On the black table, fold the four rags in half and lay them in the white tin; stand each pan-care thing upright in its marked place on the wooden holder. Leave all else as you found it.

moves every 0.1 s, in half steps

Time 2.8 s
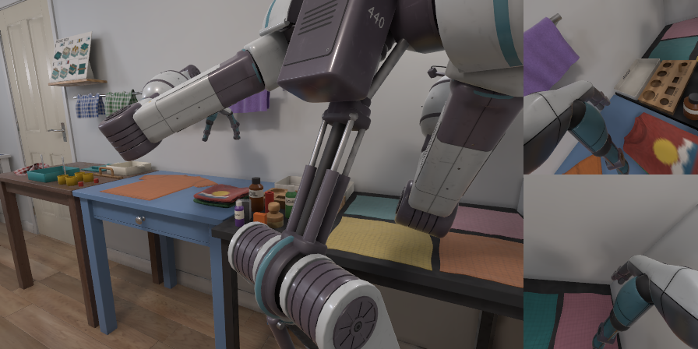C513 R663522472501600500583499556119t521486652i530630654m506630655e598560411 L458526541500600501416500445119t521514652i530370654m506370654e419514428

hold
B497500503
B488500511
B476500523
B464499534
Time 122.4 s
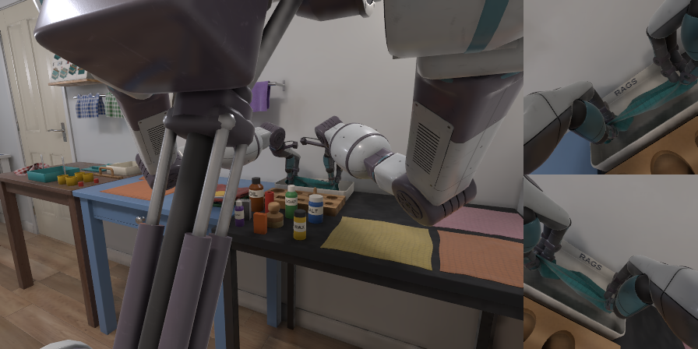C513 R571570528506599511545487588000t522551652i531568654m506564653e588543390 L531574551506599511449513415000t521455654i531437655m506438655e429539448

R500452503496500501500 L500454500496500501500
R501448501494500503500 L500450500496500501500
R500448500494500503500 L501450499494500503500
R500448500494500503500 L500450497494500503500
R500448503494500503500 L500450497494500503500
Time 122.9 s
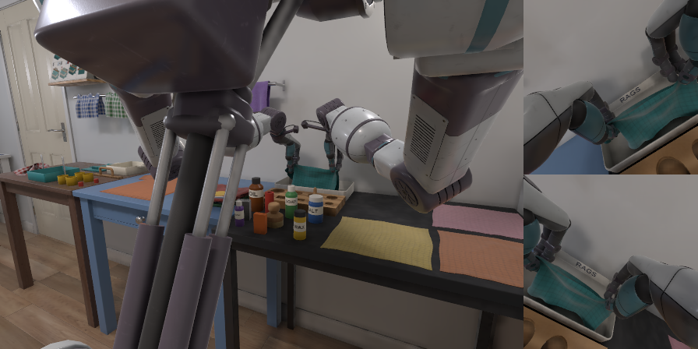C513 R571557528504600507546492589000t522551652i531568654m506564653e588538395 L531561550505600507449508414000t521455654i531437655m506438655e429534452

R497448500494500503500e507472521 L496452496493500504500
R497448497494500503500 L496450493493500504500
R497448492492500503500 L494452486493500504500
R493454484492500503500 L492456480493500504500
R487462476494500503500 L483468472493500504500
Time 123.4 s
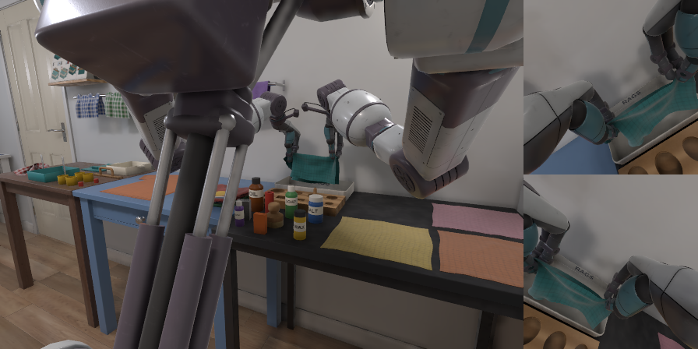C513 R569544526501600501546498589000t522551652i531568654m506564653e589532400 L529548547501600501449502414000t521454654i531437655m506438655e429529456

R483476469494500503500 L480482463
R480486460 L479494459
R480496458e523508483 L479500459
R483512463e534502480 L482512467
R487520476e525502483 L489522477
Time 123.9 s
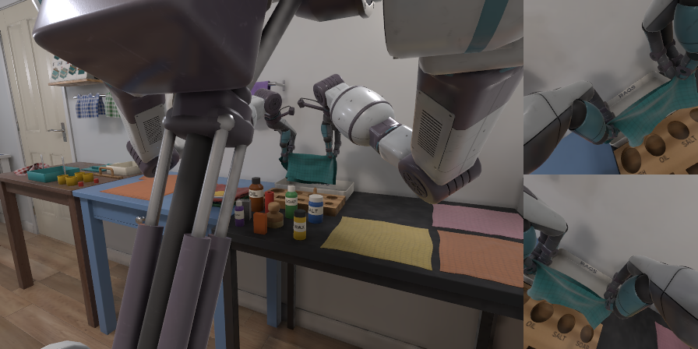C513 R564543516501600500546500589000t522551652i531568654m506564653e593534396 L524548537501600501449501414000t521454654i531437655m506438655e422530453

R494530489 L496530490
R500534500 L499534499
R501528504 L501528504
R501520501 L501520504e497500500
R500510500
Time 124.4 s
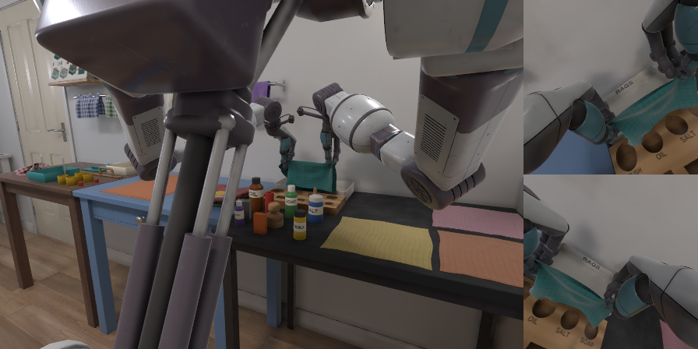C513 R564550516500600499546501589000t522551652i531568654m506564653e594536394 L524555537500600500449500414000t521454654i531437655m506438655e420532451

hold
hold
hold
hold
hold
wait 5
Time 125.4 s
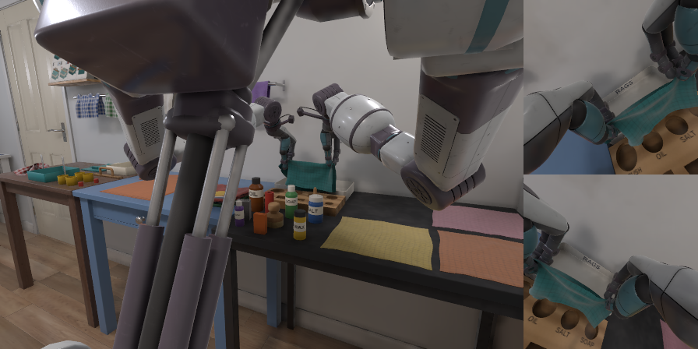C513 R564550516500600499546500589000t522551652i531568654m506564653e594536394 L524555537500600500449500414000t521454654i531437655m506438655e420532451

R503502503 L501502501
R504504504503500500500 L503504506
R504506507 L504506507
R504508507 L504506507
R504508510501500499500 L503506508
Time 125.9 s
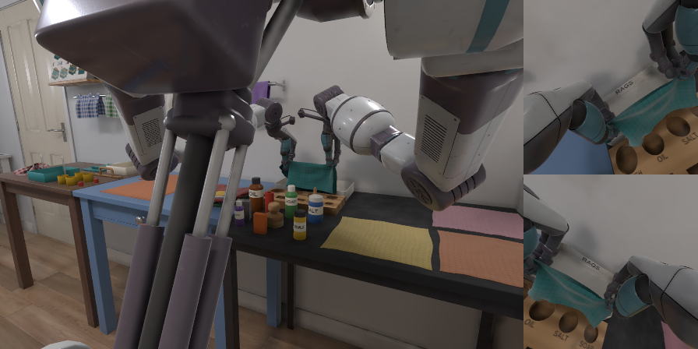C513 R565551517500600501546499589000t522551652i531568654m506564653e594537393 L525556538500600500449500414000t521454654i531437655m506438655e421532451

R504508510 L503506508
R503508508501500499500 L504504507503502500500
R504506507503500500500 L504504507
R504506507503500500500 L504506507501500499500
R504508507 L504506507
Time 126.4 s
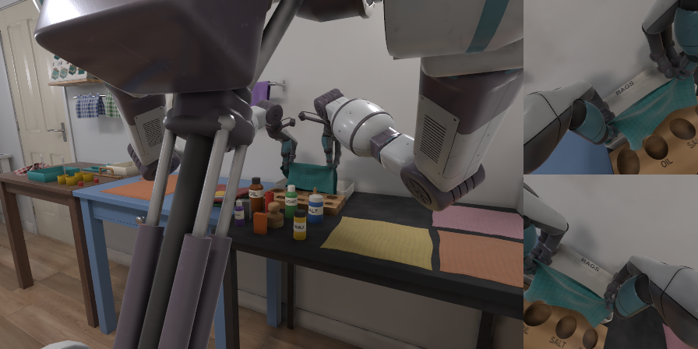C513 R566553520501600502546498589000t522551652i531568654m506564653e594537393 L526558540501600501448501414000t521454654i531437655m506438655e422532451

R504508507503500497500 L504506507
R504508507 L506506508
R504506507503500500500 L506506508
R506506508503500500500 L504504507
R506506508 L501506507503500500500
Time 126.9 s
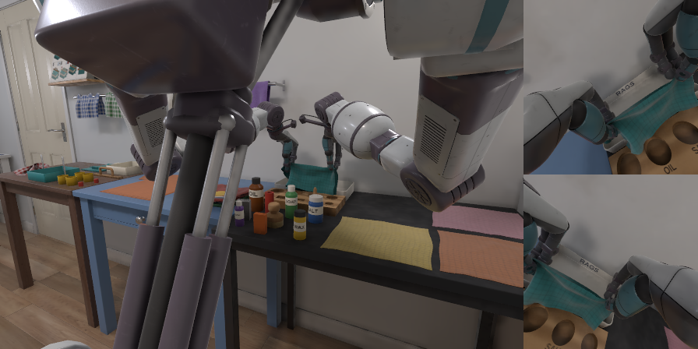C513 R567555522502600504546495589000t522551652i531568654m506564653e593537393 L527559542501600501449502414000t521454654i531437655m506438655e424533452

R503508508501500499500 L503506508
R503506508504500499500 L503506508
R504508507 L504504507
R504508507 L504506507501500499500
R504508507501500499500 L504506507
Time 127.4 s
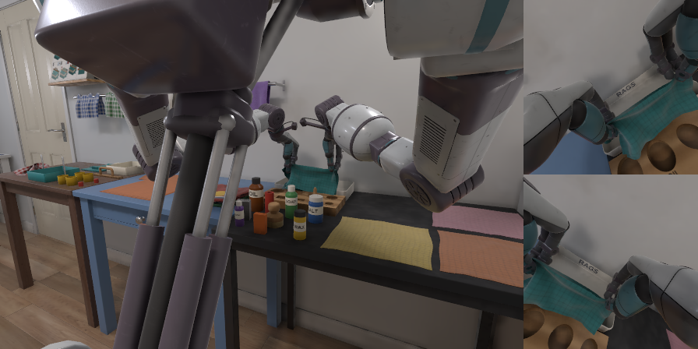C513 R568557524503600506546493589000t522551652i531568654m506564653e593537393 L528561544501600503448503414000t521454654i531437655m506438655e425533452

R503506508503500497500 L503506508
R503506508 L504506507
R504506507503500500500 L504506507
R506508508503500500500 L504506507501500499500
R506508508504500499500 L504506507
